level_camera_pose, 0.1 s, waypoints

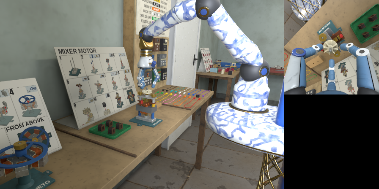R 28 213 1037, 3 100 -5, -99 4 14, 53, tips 0 -34 146, 30 17 147, -30 18 147. Base. Camera 412, 1 25 97, 100 -3 0
R507553509503600495401504514053t500500500i500500500m500500500 B500500500

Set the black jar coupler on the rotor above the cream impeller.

R507544509500600500401500514051m501499500
